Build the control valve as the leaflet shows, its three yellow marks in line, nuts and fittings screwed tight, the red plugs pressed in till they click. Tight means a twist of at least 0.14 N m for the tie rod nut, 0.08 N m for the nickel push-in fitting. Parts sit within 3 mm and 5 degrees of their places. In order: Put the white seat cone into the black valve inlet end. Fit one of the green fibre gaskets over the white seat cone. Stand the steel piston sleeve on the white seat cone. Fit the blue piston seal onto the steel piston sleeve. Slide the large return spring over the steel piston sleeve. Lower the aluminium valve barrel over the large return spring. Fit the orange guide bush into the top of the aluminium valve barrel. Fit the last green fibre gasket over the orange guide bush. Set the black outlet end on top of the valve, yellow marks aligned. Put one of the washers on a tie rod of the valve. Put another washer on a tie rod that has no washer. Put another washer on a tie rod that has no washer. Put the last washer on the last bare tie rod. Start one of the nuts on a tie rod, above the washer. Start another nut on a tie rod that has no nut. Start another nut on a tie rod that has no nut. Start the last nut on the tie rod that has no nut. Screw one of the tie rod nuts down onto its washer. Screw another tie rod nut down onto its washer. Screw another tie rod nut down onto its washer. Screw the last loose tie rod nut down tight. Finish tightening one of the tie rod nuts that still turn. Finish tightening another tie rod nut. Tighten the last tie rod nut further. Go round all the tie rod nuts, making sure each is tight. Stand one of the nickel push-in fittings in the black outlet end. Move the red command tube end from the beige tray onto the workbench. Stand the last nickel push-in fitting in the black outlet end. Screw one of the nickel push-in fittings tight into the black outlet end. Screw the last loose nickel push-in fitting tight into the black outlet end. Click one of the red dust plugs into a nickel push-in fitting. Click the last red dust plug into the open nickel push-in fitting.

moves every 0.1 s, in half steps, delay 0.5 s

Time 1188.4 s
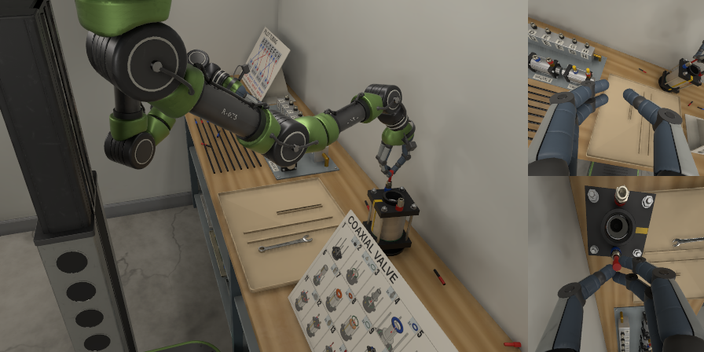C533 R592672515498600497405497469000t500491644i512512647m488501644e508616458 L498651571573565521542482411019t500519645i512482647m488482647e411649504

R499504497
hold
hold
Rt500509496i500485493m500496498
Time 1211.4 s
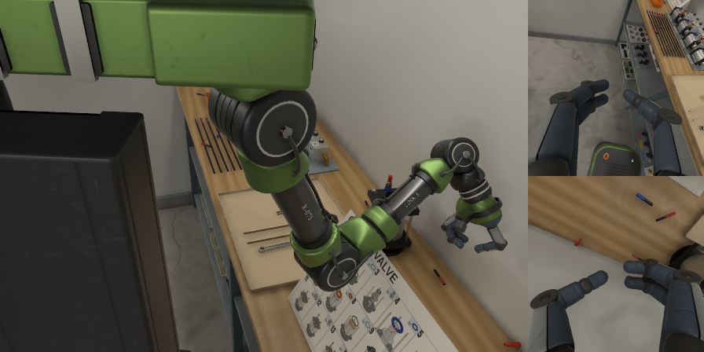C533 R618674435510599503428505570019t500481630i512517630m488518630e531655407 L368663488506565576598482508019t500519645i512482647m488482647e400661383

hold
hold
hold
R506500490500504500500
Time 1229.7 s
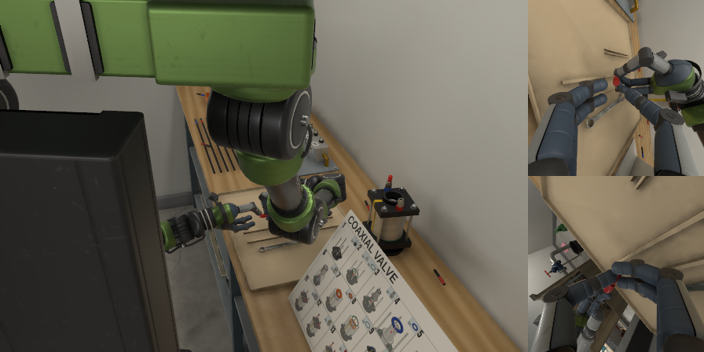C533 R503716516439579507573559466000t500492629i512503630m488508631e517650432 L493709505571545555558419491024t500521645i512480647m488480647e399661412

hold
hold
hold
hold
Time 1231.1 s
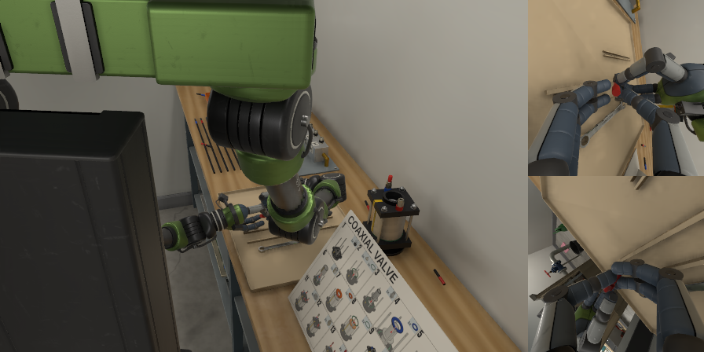C533 R503716516439579507573559466000t500492629i512503630m488508631e517650432 L499712510570545556559419492013t500516645i512485647m488486647e405658419

Lt500491497i500507498m500503498
Lt500487495i500510496m500505496
Lt500489495
Li500512495m500504498
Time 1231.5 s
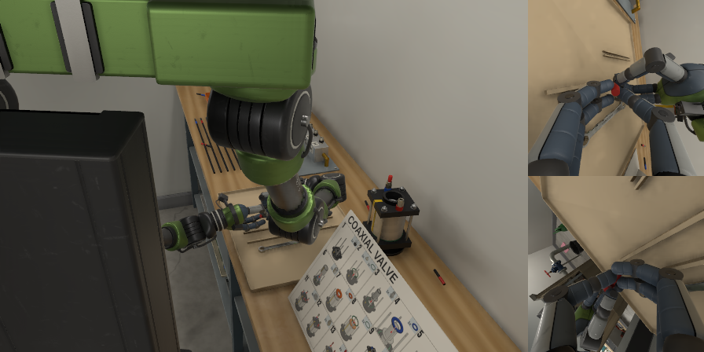C533 R503716516439579507573559466000t500492629i512503630m488508631e517650432 L499712510570545556559419492005t500512646i512488647m488492647e405658419

Rt500502499i500498499m500494496 Li500513495
Lt500492497
hold
hold
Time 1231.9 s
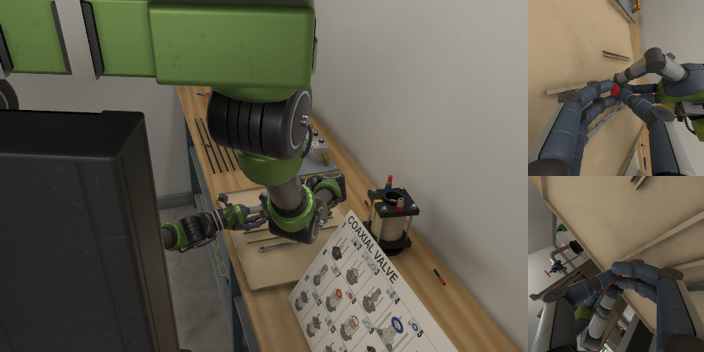C533 R503716516439579507573559466000t500492629i512503630m488508631e517650432 L499712510570545556559419492000t500510645i512488648m488496645e405658419

Rt500501500i500499500m500497498 Lt500495498i500511496m500499501
Rt500500501i500501500m500500501 Lt500498500i500508497m500497502
Rt500498500i500502500m500502500 Lt500498499
Rt500497500i500503500m500503500 Lt500497499
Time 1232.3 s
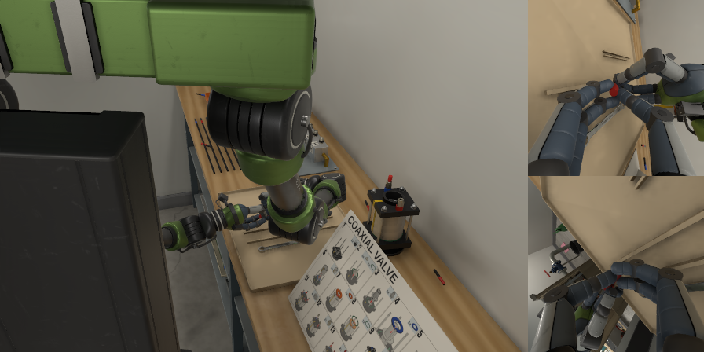C533 R503716516439579507573559466000t500492629i512503629m488508631e517650432 L499712510570545556559419492000t500509644i512488648m488499644e405658419

Rt500496499i500504500m500504499 Lm500499500
Rt500492500i500510500m500508499
Rt500491500i500512500m500508499
Ri500510501m500506500
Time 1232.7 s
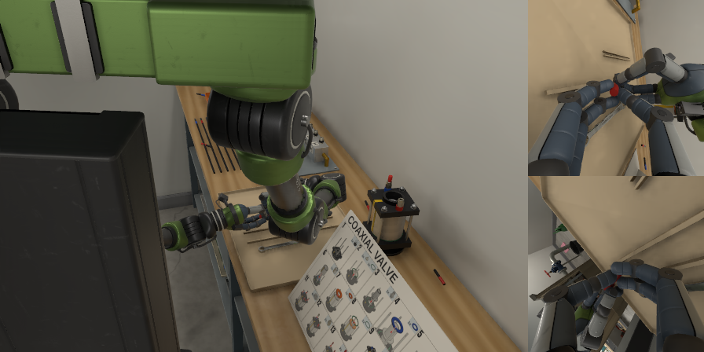C533 R503716516439579507573559466000t500492629i512503630m488508631e517650432 L499712510570545556559419492000t500509645i512488648m488498644e405658419

Ri500506501
hold
hold
hold
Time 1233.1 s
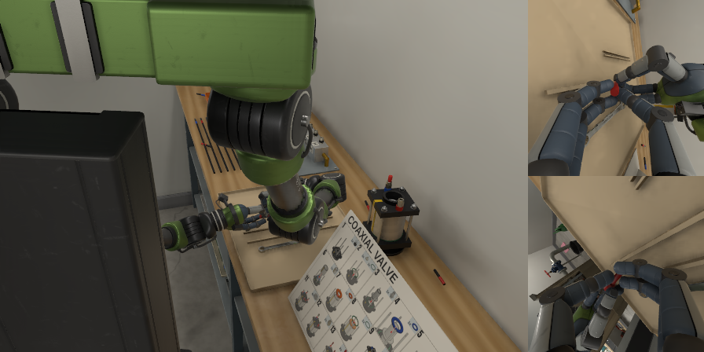C533 R503716516439579507573559466005t500488629i512507630m488512631e517650432 L499712510570545556559419492001t500510645i512488647m488496645e405658419

Ri500501500 L497498498
L496496495
L489492491
L481486484
R499494497 L470480475
R502488497 L459474466
R507478497 L449462472500504500500
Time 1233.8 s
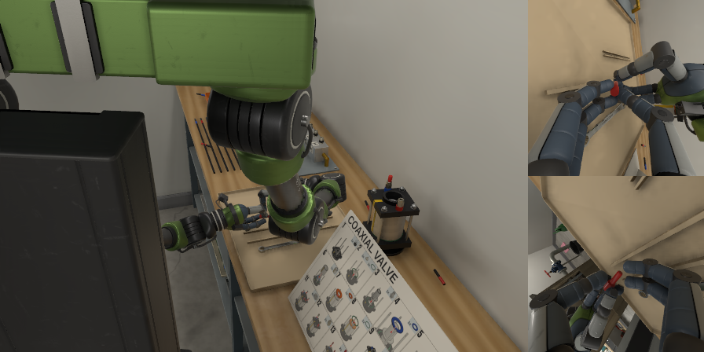C533 R503716516439579507573559466020t500481629i512517630m488518631e517650432 L499712510570545556559419492001t500510645i512488647m488496645e405658419

R513466498 L441450486500512500500
R519452507504500500500 L435432515500524504500
R521440520510502499500 L427418547496536511500
R522426537517502499500 L416410574488542523500i500509497
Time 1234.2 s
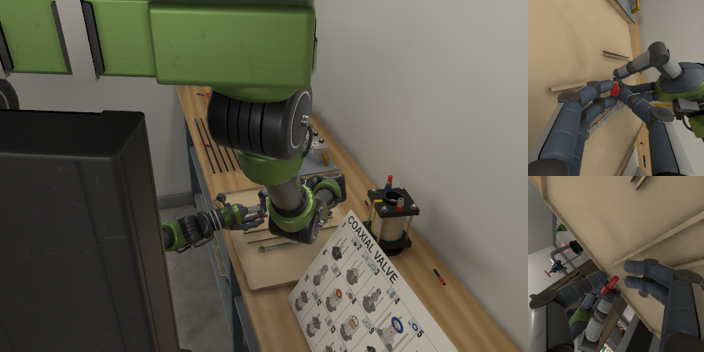C533 R503716516439579507573559466020t500481629i512518630m488518631e517650432 L497711508570545556559419492001t500510645i512488647m488496645e403659416

R522414553523502497500 L406408591480542537500t500495498i500509496m500501499
R522404564527502498500 L399412596473532549500t500493497i500510496m500502499
R522396572532502498500 L393414597467520559500t500492497i500511496m500503499
R521392573533502499500 L387416596461502565500t500491496i500511495m500503499
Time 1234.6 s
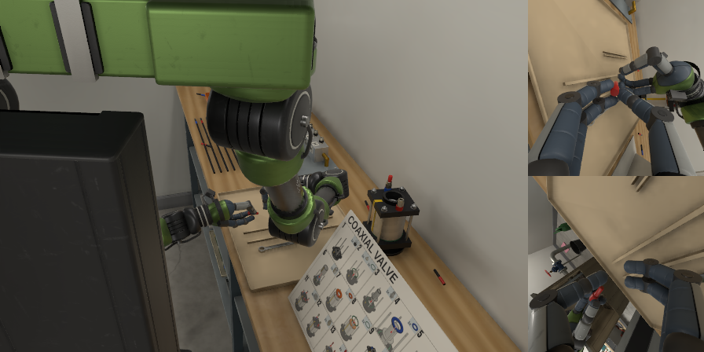C533 R505712516439579508573559466020t500481629i512518630m488518631e518650431 L489704505572545552558420489001t500510645i512488647m488496645e396661409

R520388572534502497500 L384416594458486570500t500491496i500512495m500503499
R517384569536502498500 L383418591458470570500
R515382565536502498500 L385418587457458568500i500513495
R514380562536500498500 L388418582459446564500
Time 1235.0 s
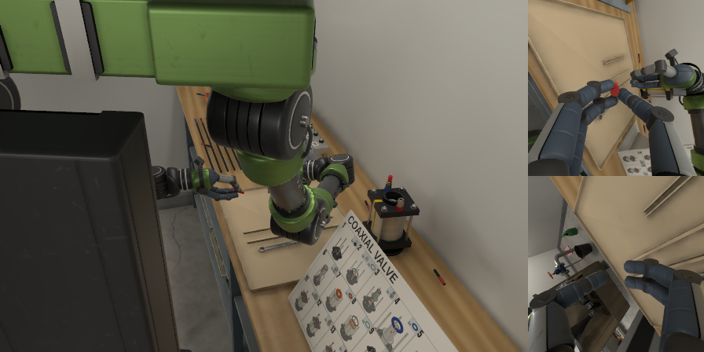C533 R508702522440579515573561470020t500481629i512518630m488518631e519649432 L479692515575556535564426481000t500510645i512489647m488496645e397659421

R513378559536500498500 L392420575462436559500
R511378556534500497500 L396422568466430552500
R509382547534500497500 L402426563472426546500
R507394539530500497500 L415434552477430538500
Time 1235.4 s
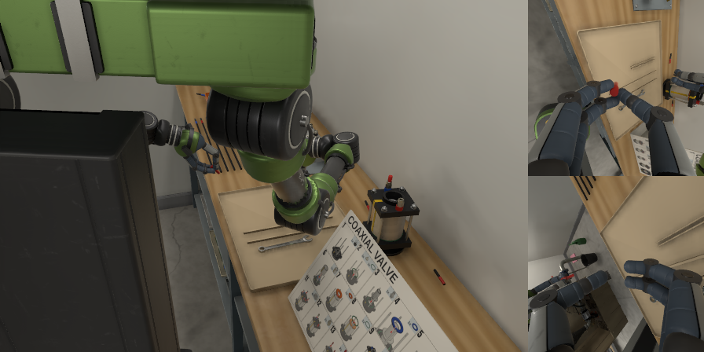C533 R512683535442575531574565482020t500481629i512518630m488518631e521646436 L459679532548586518588452495000t500509645i512488647m488499644e398652439

R504416528524500498500 L433448539484442530500
R500440519516500500500 L455466524490460520500
R499466509
L489490503499490506500t500496498i500511495m500499500
